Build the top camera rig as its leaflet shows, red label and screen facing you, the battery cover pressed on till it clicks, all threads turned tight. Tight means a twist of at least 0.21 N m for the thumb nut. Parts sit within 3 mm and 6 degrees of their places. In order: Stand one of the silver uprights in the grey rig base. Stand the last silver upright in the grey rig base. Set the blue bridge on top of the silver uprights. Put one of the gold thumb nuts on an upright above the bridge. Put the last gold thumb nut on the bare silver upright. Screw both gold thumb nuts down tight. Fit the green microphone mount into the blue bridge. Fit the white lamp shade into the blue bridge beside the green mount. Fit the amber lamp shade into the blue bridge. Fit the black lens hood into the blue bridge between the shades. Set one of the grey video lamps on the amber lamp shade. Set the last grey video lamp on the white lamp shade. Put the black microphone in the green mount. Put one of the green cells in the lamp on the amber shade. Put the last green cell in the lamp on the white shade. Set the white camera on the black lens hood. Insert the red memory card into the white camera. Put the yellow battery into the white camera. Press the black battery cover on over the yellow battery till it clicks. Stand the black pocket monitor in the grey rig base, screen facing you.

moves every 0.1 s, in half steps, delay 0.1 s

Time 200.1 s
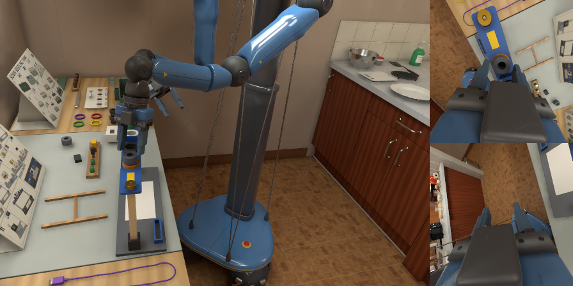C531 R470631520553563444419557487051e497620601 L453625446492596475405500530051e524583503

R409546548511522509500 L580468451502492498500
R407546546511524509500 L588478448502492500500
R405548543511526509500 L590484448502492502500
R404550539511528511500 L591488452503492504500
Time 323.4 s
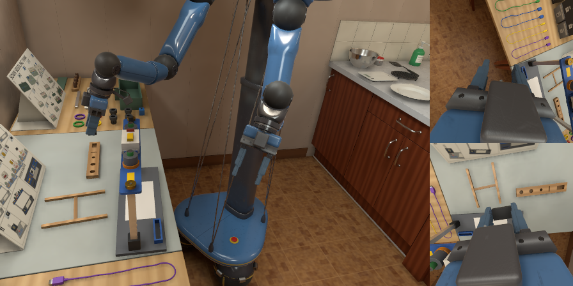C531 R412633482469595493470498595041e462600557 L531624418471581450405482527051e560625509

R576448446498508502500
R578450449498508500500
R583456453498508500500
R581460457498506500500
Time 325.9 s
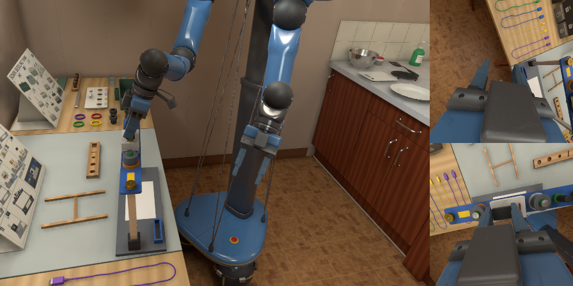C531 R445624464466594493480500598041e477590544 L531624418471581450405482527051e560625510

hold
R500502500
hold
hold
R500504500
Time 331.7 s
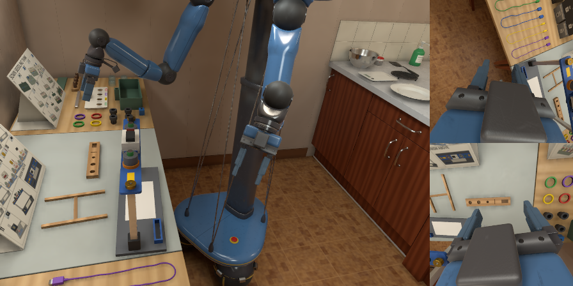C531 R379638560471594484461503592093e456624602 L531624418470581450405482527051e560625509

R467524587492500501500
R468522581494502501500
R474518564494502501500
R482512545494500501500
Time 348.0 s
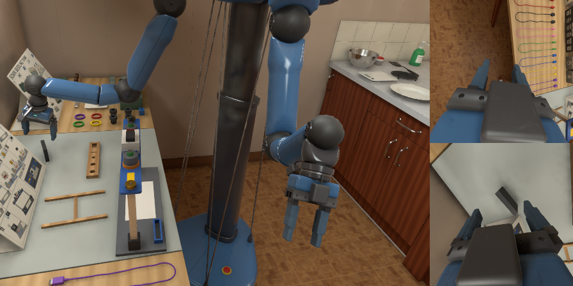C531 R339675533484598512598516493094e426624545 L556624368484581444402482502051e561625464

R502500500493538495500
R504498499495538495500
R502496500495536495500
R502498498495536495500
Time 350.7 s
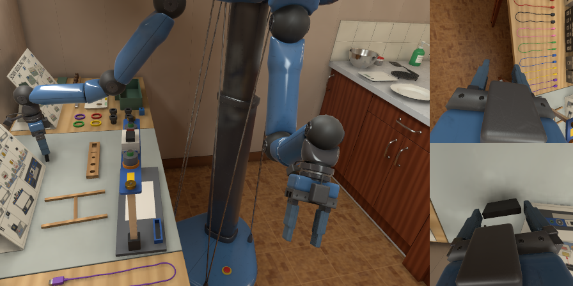C531 R341689533509599506552500415094e413616544 L556624368484581444402482502051e561625464

hold
R502498500500500500460
R500500500500500500460
R500500500500500500460
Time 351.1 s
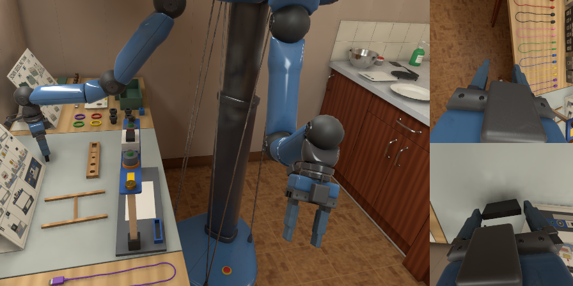C531 R341689533509599506552500415094e413616544 L556624368484581444402482502051e561625464

hold
R500498502500500500460
R500500502500500500490
R500500500500500500490
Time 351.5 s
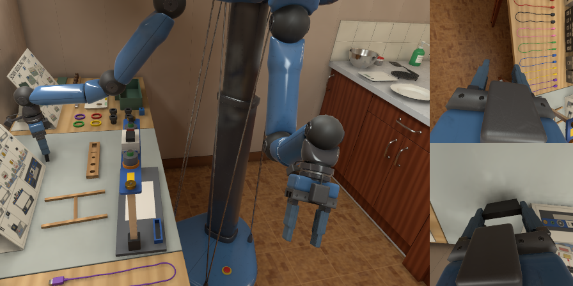C531 R341689533509599506552500415079e413616544 L556624368484581444402482502051e561625464

R500500500500500500490
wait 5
R497470496500498502500
R494438487499496504500
R490418469497490508500
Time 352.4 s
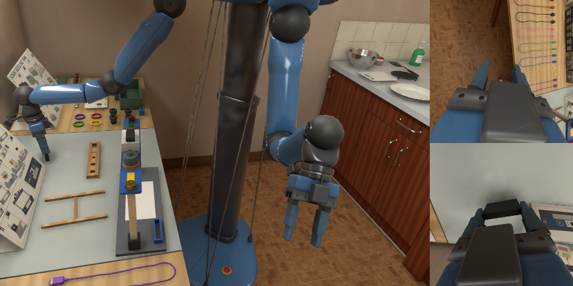C531 R341685532508600506553501415079e415617544 L556624368484581444402482502051e561625464

R485412449498484512500
R486410437496482515500
R491412431496480517500
R497414428494478517500
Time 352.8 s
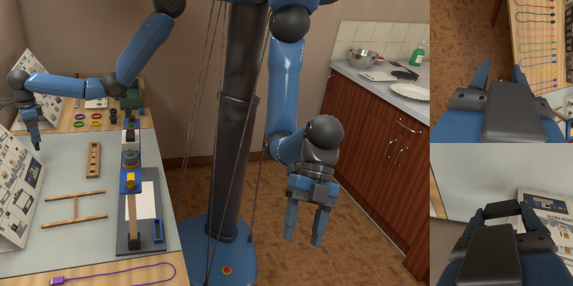C531 R338666521497600504563505422079e417617539 L556624368484581444402482502051e561625464

R501416427494478519500
R507418427494476519500
R514418424492476517500
R520420423492476517500
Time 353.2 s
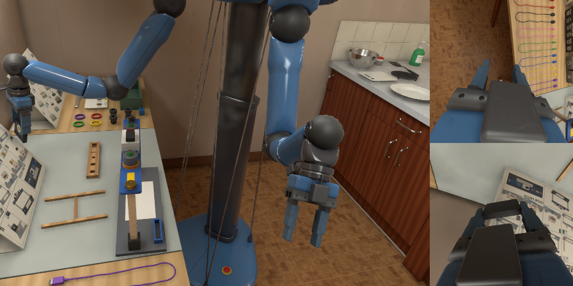C531 R339647504483598498574512434079e419618534 L556624368484581444402482502051e561625464

R524422422492474519500
R530424423492474519500
R534424423492474517500
R541426424492472517500
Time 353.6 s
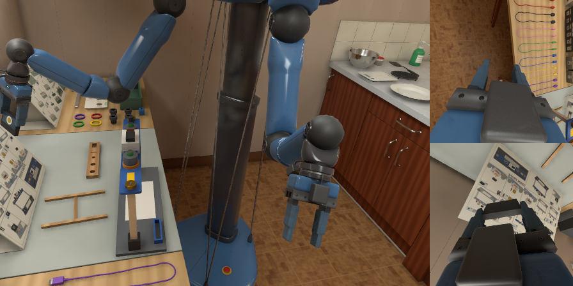C531 R345630487470595487584520449079e421617528 L556624368484581444402482502051e561625464

R545428426492472517500
R551432427490472517500
R555432426490472517500
R559434428490472517500
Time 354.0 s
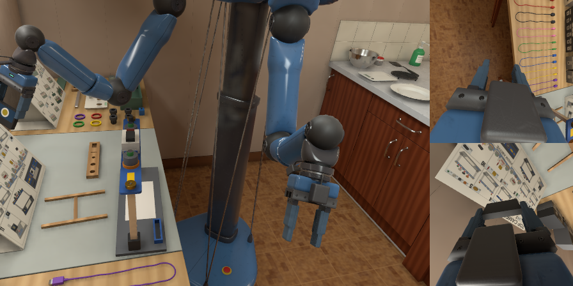C531 R355614471462589474590529466079e425617521 L556624368484581444402482502051e561625464

R561436427490472517500
R565440429490470517500
R570442430490470517500
R572444430490470515500
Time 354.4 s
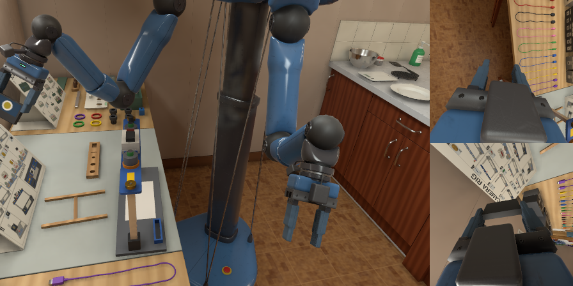C531 R368602457458582461591538481079e428616516 L556624368484581444402482502051e561625464

R576446430492470515500
R578448431492468515500
R580452433490468513500
R582456435490470513500
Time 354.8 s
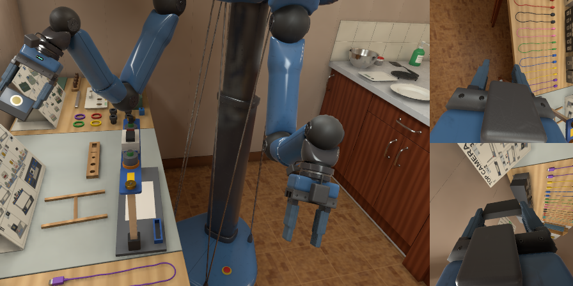C531 R386589439460573444587549502079e435614507 L556624368484581444402482502051e561625464

R586458436492470513500
R588460436492468513500
R591464438492468513500
R593466439493468511500
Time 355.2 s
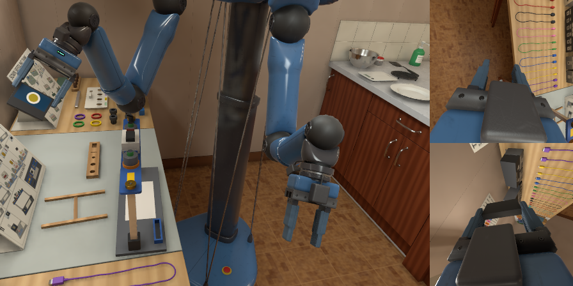C531 R406580425467565431579559518079e442612500 L556624368484581444402482502051e561625464

R595470441493470511500
R598476445493470511500
R600478447495468511500
R602482448495468511500
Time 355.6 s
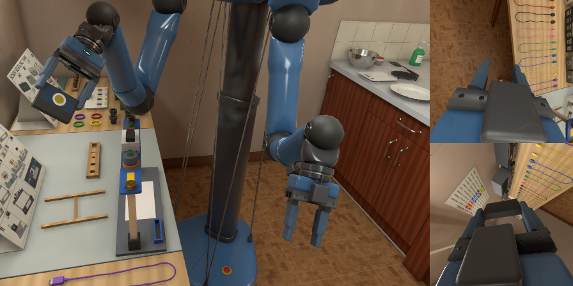C531 R427575412479560422568566533079e450609494 L556624368484581444402482502051e561625464

R605490452497470510500
R605496456500470512500
R605502458500470512500
R606512462502470512500
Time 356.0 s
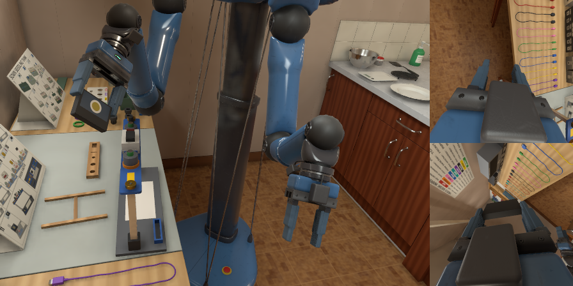C531 R450573402492557419552572546079e460607491 L556624368484581444402482502051e561625464

R606524466504470512500
R601536473506470513500
R596550477510472515500
R585568487514474514500
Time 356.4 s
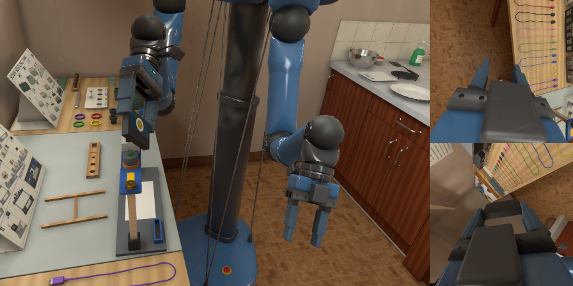C531 R473579394505561421533574559079e469607490 L556624368484581444402482502051e561625464

R574582494516476516500
R555596505520478518500
R538604515522480517500
R521608523524484517500
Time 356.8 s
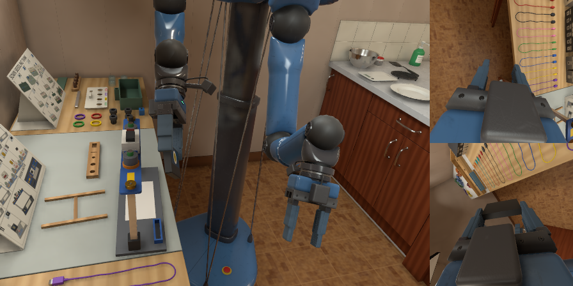C531 R488599394509572431512568573079e474610494 L556624368484581444402482502051e561625464

R508610529526486517500
R496608535526488515500
R489608542526490515500
R484606546526492515500
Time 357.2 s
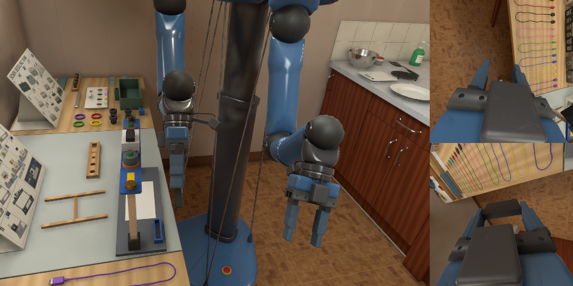C531 R489620399507583445498555584079e474613498 L556624368484581444402482502051e561625464

R478600549526492515500
R473596554526492513500
R471596558528494511500
R470592560528494511500
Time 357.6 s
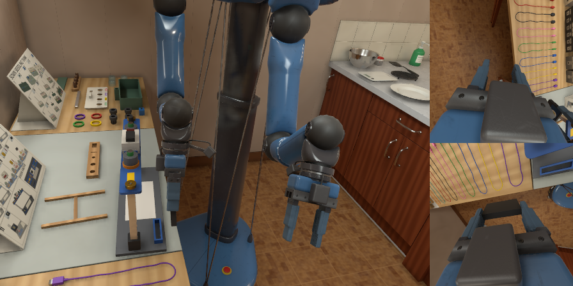C531 R485643410500593463487536592079e473618505 L556624368484581444402482502051e561625464

R466590563526494511500
R464588565525496509500
R466582567525496509500
R472572560521498507500
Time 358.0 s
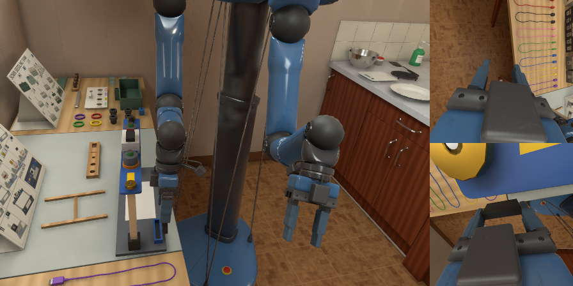C531 R476666425493599485481513597079e470623513 L556624368484581444402482502051e561625464

R476562549517498506500
R482548535512498502500
R489534522506500501500
R495518511502500502500
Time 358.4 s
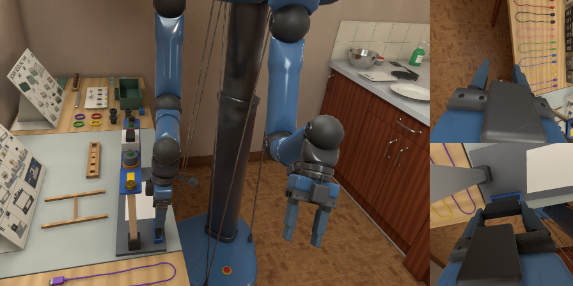C531 R472679435490599497479501598079e469625517 L556624368484581444402482502051e561625464

hold
hold
hold
hold
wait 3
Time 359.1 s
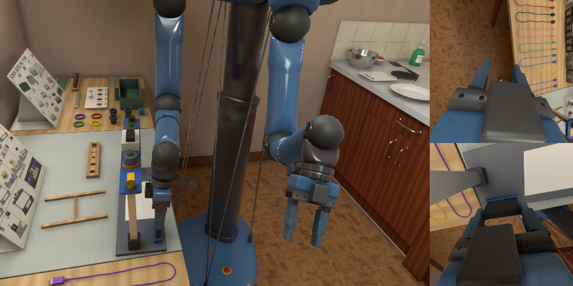C531 R471680436489599497479501598079e469625517 L556624368484581444402482502051e561625464

hold
R500500502
hold
hold
R500498500
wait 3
R500502502502500500500
R498504502
R498506502
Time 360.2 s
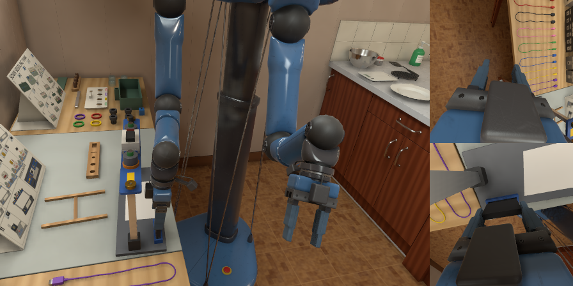C531 R471681436489599498479500598079e469625517 L556624368484581444402482502051e561625464

R500510502
R500512502
R500512500
R500516500
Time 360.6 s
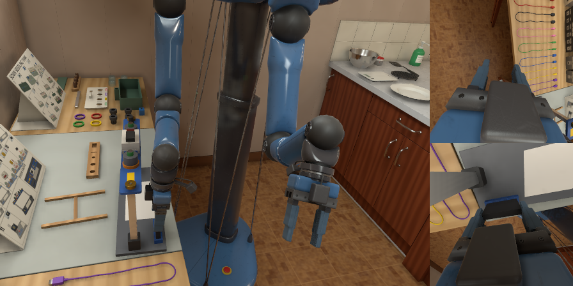C531 R471684436489599498479500598079e469625517 L556624368484581444402482502051e561625464

R500520500
R500512502
hold
R500502500
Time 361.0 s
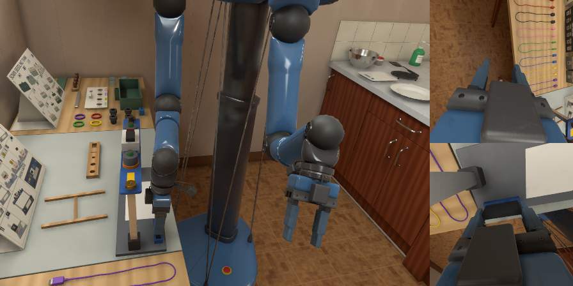C531 R471686436489599498479500598079e469625517 L556624368484581444402482502051e561625464

hold
hold
R500502500502500500510
hold
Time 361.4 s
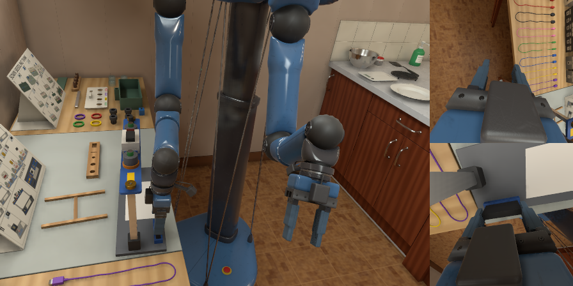C531 R471686436489599498479500598079e469625517 L556624368484581444402482502051e561625464

hold
hold
hold
hold
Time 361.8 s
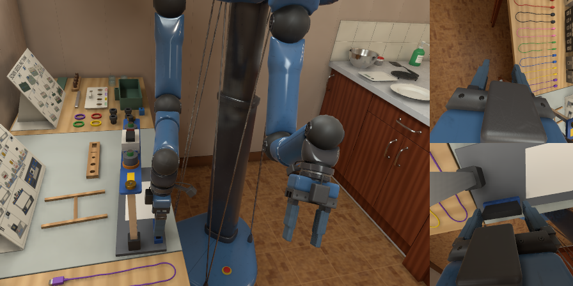C531 R471687436489599498479499598089e469625517 L556624368484581444402482502051e561625464

hold
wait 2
R500476500
R502456502
R515460504
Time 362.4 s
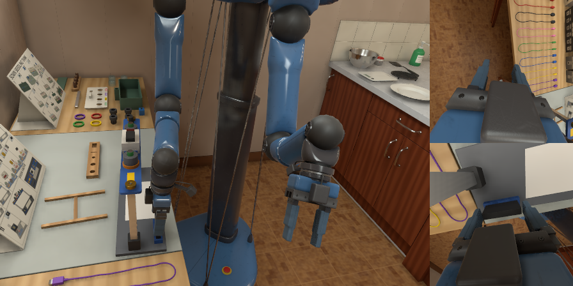C531 R471683436490599498479500598089e469625517 L556624368484581444402482502051e561625464

R527474509500500500500
R534486510
R529496508
R517500506
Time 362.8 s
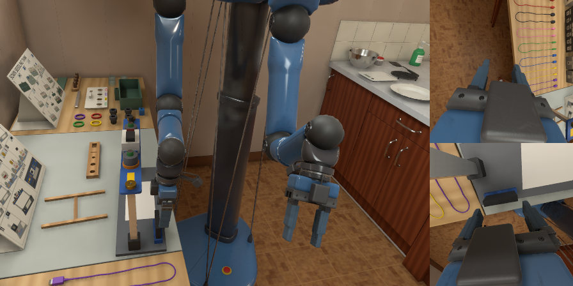C531 R477678438489599498479500598089e471625518 L556624368484581444402482502051e561625464

hold
hold
hold
R522476485
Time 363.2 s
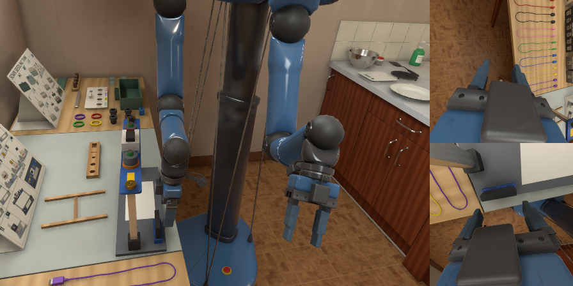C531 R478678438489599498479500598089e471625518 L556624368484581444402482502051e561625464

R543452472
R545450472
R534464479
R517480490
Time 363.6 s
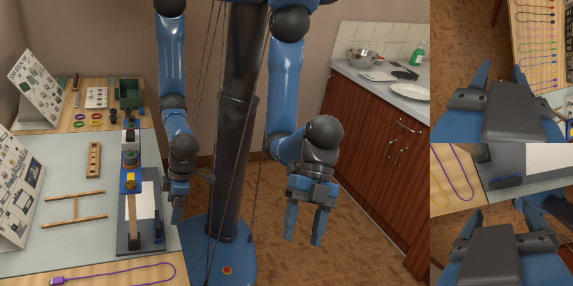C531 R486670433489599498479500598089e475622511 L556624368484581444402482502051e561625464

hold
hold
hold
hold
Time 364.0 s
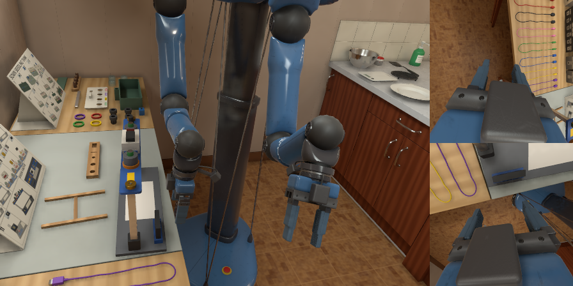C531 R487668433489599498479500598089e475621511 L556624368484581444402482502051e561625464

hold
hold
hold
hold
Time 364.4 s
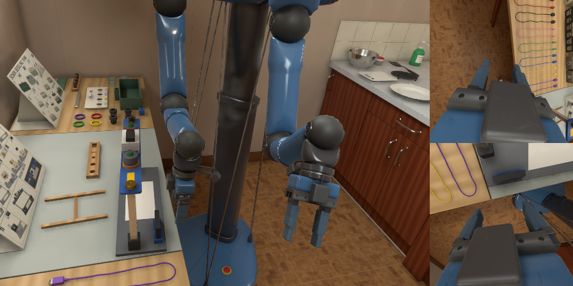C531 R487668433490599498479500598089e475621511 L556624368484581444402482502051e561625464

hold
hold
hold
hold
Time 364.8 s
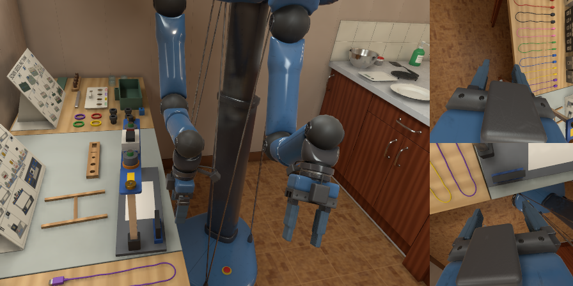C531 R487668433490599498479500598089e475621511 L556624368484581444402482502051e561625464

hold
hold
hold
hold
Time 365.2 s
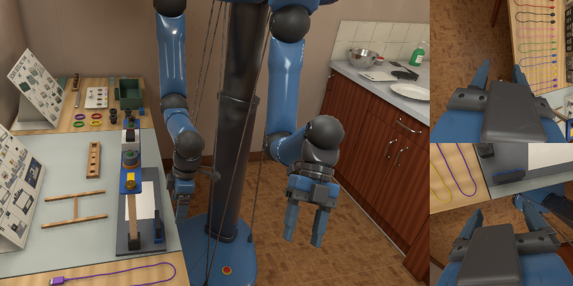C531 R487668433490599498479500598089e475621511 L556624368484581444402482502051e561625464

done
